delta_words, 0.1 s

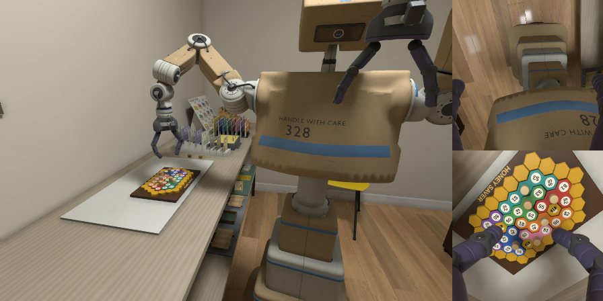R -230 296 831, 0 100 1, -86 0 -52, 50, tips 0 -34 146, 0 33 147. L 292 44 425, 0 100 0, -94 0 35, 126, tips 0 75 146, 0 -74 147. Base. Camera 455, 0 33 95, 100 0 0

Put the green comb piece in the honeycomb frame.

done
